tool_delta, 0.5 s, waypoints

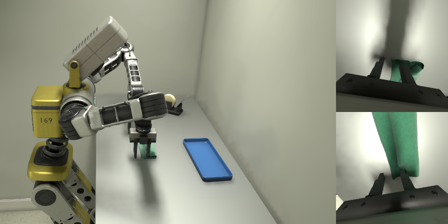R -45 782 1267, 0 100 0, 99 0 15, 42. L -93 782 1478, 0 100 0, 99 0 16, 42. Base. Camera 795, 4 41 91, 100 -9 0

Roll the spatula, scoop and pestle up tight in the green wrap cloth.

R499516503500500500470 L500516502500500500470 B500500500
